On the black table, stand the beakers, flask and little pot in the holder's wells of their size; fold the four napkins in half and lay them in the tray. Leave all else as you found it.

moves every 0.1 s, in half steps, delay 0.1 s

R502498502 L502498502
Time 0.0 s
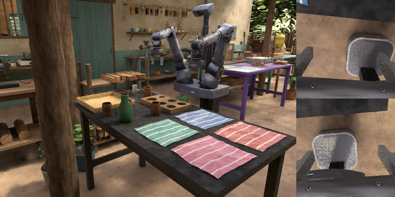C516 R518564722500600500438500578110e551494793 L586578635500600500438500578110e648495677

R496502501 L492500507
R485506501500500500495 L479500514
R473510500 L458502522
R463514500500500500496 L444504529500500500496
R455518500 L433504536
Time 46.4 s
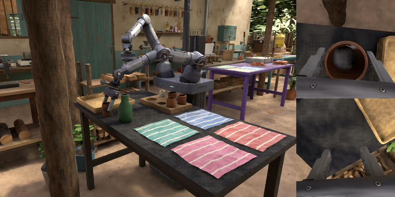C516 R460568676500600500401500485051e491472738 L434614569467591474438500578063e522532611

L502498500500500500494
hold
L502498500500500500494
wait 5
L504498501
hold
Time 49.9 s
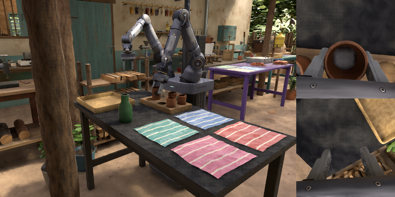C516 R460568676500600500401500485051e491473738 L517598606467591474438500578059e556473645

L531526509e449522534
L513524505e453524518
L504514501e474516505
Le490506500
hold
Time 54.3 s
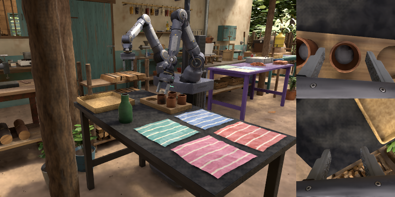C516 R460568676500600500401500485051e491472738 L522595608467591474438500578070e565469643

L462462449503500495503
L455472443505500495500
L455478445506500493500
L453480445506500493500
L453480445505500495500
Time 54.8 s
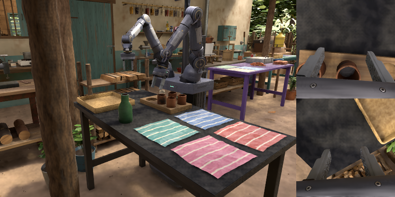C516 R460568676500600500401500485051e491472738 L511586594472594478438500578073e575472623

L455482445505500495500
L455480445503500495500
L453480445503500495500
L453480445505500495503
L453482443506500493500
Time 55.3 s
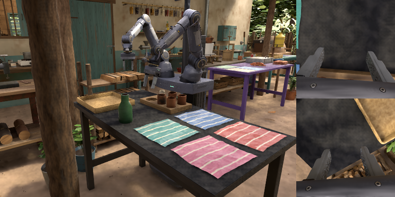C516 R460568676500600500401500485051e491472738 L498581579478596482438500578073e568479614

L453482445503500495500
L453482445503500495500
L453486445503500497500
L449492442
L447496443
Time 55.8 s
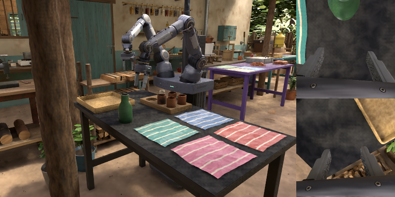C516 R460568676500600500401500485051e491472738 L485577563483598486438500578076e557489606

L447498443
L450502448
L458508458
L470514471
L480516481
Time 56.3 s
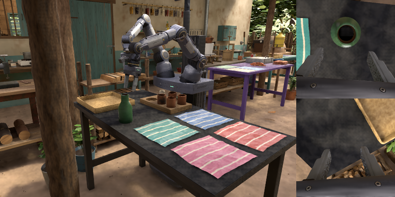C516 R460568676500600500401500485051e491472738 L472579550483598486438500578076e545504600

L490510492
L497504497
hold
hold
hold
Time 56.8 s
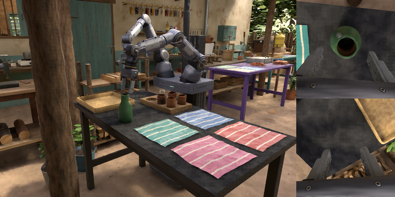C516 R460568676500600500401500485051e491472738 L470581548482597486438500578076e543507600

hold
hold
L502496502
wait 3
L500508500500500500497
L498518498
L495530497
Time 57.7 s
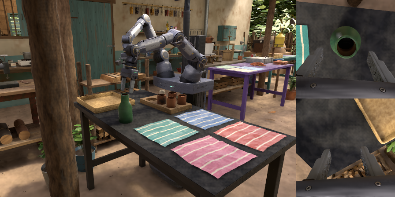C516 R460568676500600500401500485051e491472738 L470582548482597486438500578076e543508600

L493536496
L493540494
L495534495500500500492
L497528497
L496516499500500500493
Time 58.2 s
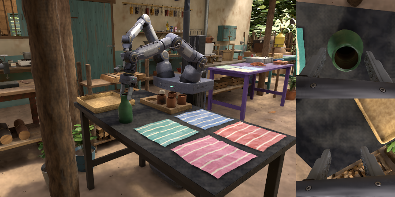C516 R460568676500600500401500485051e491472738 L468592546483598486438500578065e540515598

L500508500
hold
L502498502
hold
L502498502500500500492
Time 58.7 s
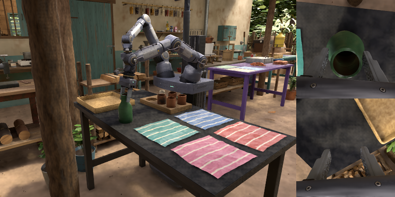C516 R460568676500600500401500485051e491472738 L467594546483598486438500578058e539515598

hold
L502498500500500502492
hold
L502498502498500500492
hold
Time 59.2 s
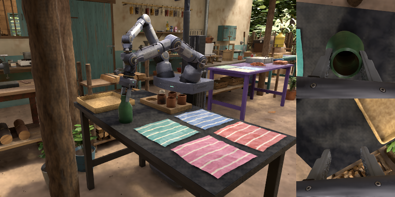C516 R460568676500600500401500485051e491472738 L467594546483597486438500578044e539515598

L502498500500500500500
hold
hold
hold
L502486502
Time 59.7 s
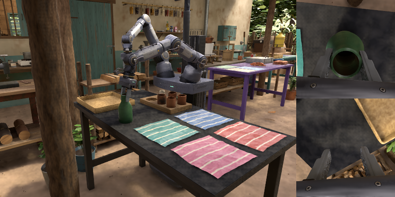C516 R460568676500600500401500485051e491472738 L467594546483597486438500578044e539515598

L503474503
L503458503
L505444507
L506436518
L511440533
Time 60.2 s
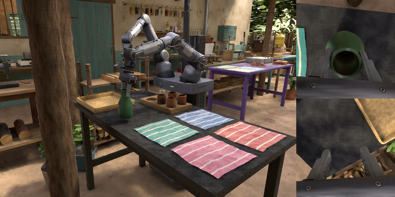C516 R460568676500600500401500485051e491472738 L468583547483598486438500578044e541509600

L517458553
L520478568
L522490577
L524496577
L522498577
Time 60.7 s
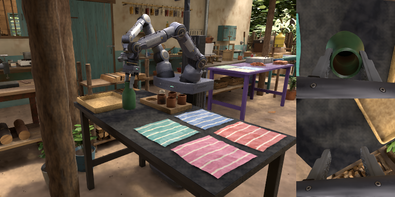C516 R460568676500600500401500485051e491472738 L472578564482597486438500578044e548494607

L522496579
L522494577
L522496577
L520496574
L520496574
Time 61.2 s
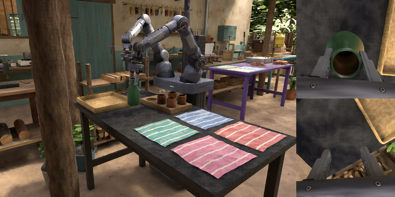C516 R460568676500600500401500485051e491472738 L478578585482597486438500578044e554483616

L522496575
L524496577
L522496577
L522498577
L527498574
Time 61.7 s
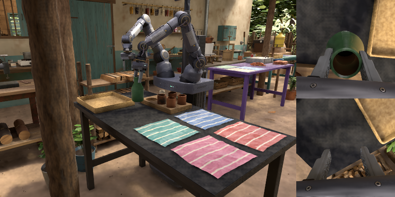C516 R460568676500600500401500485051e491472738 L483578605482597486438500578044e558477625

L535498571
L541496564
L548498562
L553498559
L555498555
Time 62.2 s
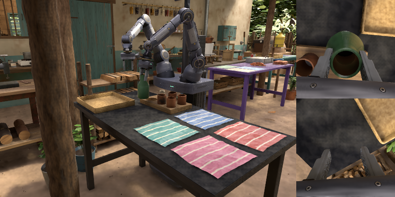C516 R460568676500600500401500485051e491472738 L494578622482597486438500578044e565471633

L555498555
L550500552
L538508539
L527516526
L514518511
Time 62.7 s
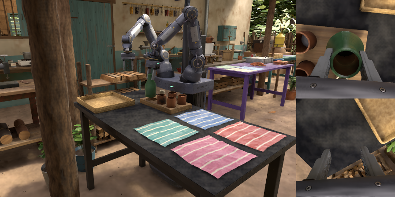C516 R460568676500600500401500485051e491472738 L505580634482597486438500578044e571468637

L505516503
L502510500
hold
hold
hold
L503500503
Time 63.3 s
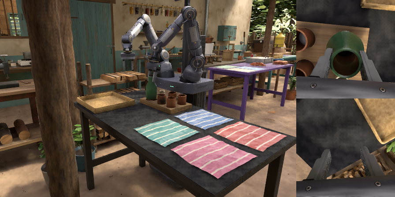C516 R460568676500600500401500485051e491472738 L505583634483598486438500578044e569469637

L505506505
L505512503e491506496
L503514503
L502514500
L502512500
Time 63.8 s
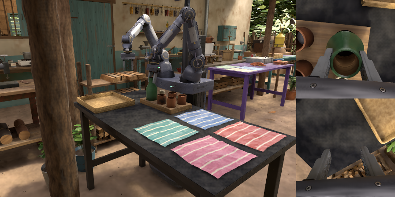C516 R460568676500600500401500485051e491472738 L506587635483597486438500578044e566470637

L502514500
L502514500
L502510500
L504506501
L503502503
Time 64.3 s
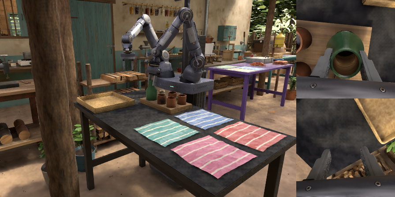C516 R460568676500600500401500485051e491472738 L506590635483598486438500578044e563471638

hold
L502498500
hold
L502500500500500500520
hold
L502498500
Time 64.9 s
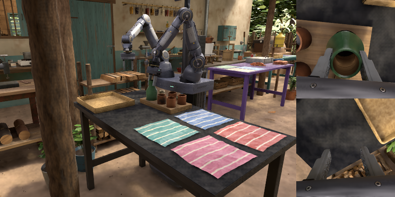C516 R460568676500600500401500485051e491472738 L506591635483597486438500578044e563471638

hold
hold
hold
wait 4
L502496500
L503484503
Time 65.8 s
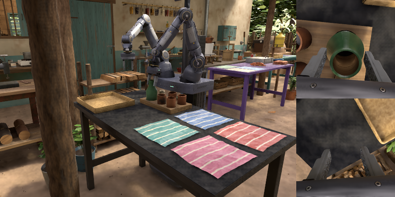C516 R460568676500600500401500485051e491472738 L506590635483598486438500578064e563470638

L503468503
L505448503
L507436497500502500500
L500444484500512498500
L491458465501522496497
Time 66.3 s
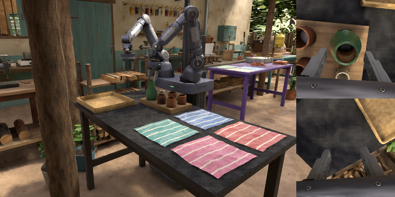C516 R460568676500600500401500485051e491472738 L506578634483598487441500581064e574468635

L486480450501528494500
R500500498 L482494441501532494500
R499500487500496500500 L481502438501536494500
R496502472500494500500 L479502436501536494500
R490506455500490500500 L479502436501536494500
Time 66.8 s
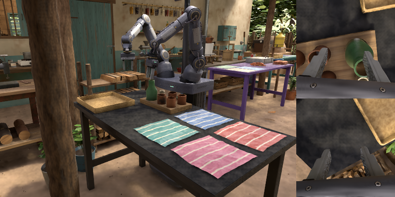C516 R460568673500600500401500483051e489473736 L501575618485599493467501594061e573471626

R487510440500486500500 L479502436501536494500
R483512429500482500500 L479502436501536494500
R481512420500482502500 L480502434501536494496
R481512420500482502500 L481502436501536494500
R481512418498480500503 L483504437499536494495
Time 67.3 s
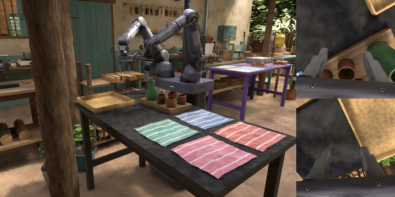C516 R455572654500600501405500468051e480480720 L495576601490600499500501600060e567478616

R481514418498480500500 L485510439499536496500
R483516418500482502500 L486516442499536496500
R491522422500482502500 L491524447499536496500
R498530426498484500500 L498530452499536496500
R507540430498486500500 L500536455498536498500
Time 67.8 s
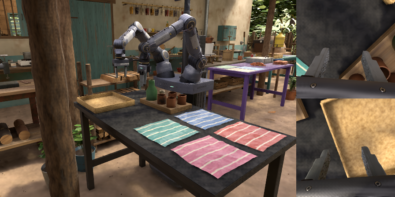C516 R451578632500600500412500452054e474492702 L492582585495600502533500594056e561486607

R517546434500488502500 L501540457497536497500
R524550438500488502500 L503544458497536497500
R527554442498490500500 L503544458498536498500
R527554442498490500500 L501542457498534498500
R527554442500490500500 L501542457497534497500
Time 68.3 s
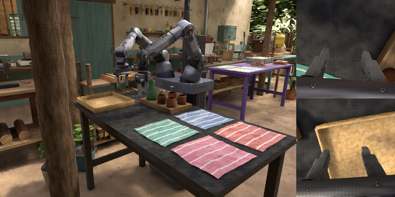C516 R457592615500600500418500443054e475504686 L493593573498600502562500578056e557496598

R524548448500490502500 L502538462496532499500
R519538459498492502500 L503530470498526500500
R515526470498494500500 L500520480498518500500
R510518482 L501514486498514498500
R506508493 L501506494
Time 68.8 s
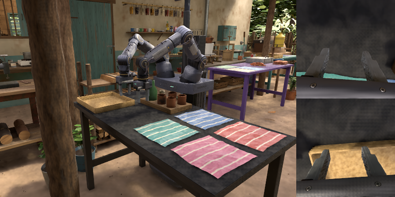C516 R461601605500600500421500438054e478514676 L493601565500600500578500563056e555504594

hold
hold
R500498502
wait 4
R501496504
hold
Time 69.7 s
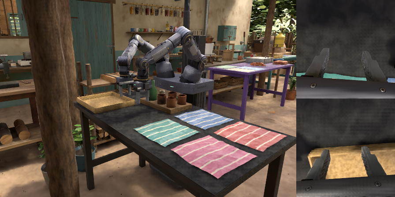C516 R461602604500600500421500438054e478515676 L493602565500600500578500562056e555504594

hold
R502500502
hold
B500504500
B501516500
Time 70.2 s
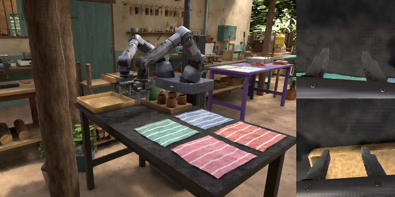C516 R462602604500600500421500438054e478515676 L493602565500600500578500562056e555504593

B503531499
B505545499
B506553499
B506555499
B505550499
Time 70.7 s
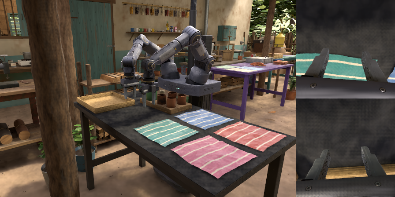C516 R474602584500600500421500438054e490515656 L505602545500600500578500562056e567504574

B504540500
B503525500
hold
hold
B500500500
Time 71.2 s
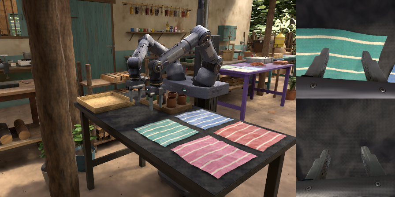C516 R480602575500600500421500439054e496514647 L511602536500600500578500562056e573504564

B500502500
B500504500
B500505500
B501506500
B501506500
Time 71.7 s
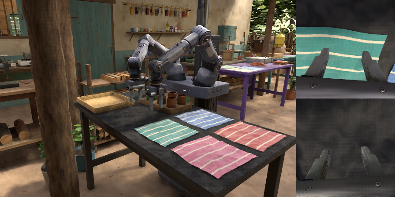C516 R481602573500600500421500438054e498515645 L513602534500600500578500562056e575504562

B501506500
B500507500
B501508500
B501509500
B501509500
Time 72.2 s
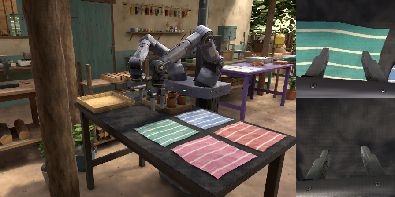C516 R484602570500600500421500438054e500514641 L515602530500600500578500562056e577504559

B501510500
B501510500
B501510500
B501511500
B501511500
